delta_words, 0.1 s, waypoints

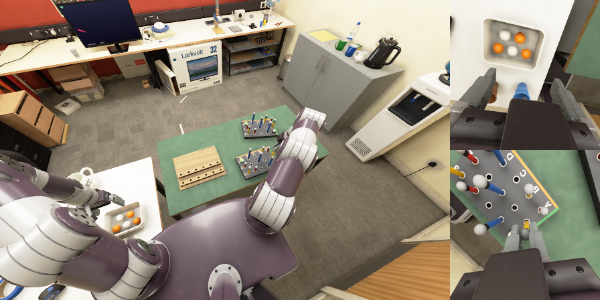R 320 806 547, -32 95 5, 15 -1 99, 17. L -515 716 168, 0 100 0, 92 0 38, 94. Base. Camera 1707, 0 83 55, 100 0 0

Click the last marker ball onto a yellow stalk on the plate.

R right 0 tipaway 0 close 17 L right 0 tipaway 0 B501500500
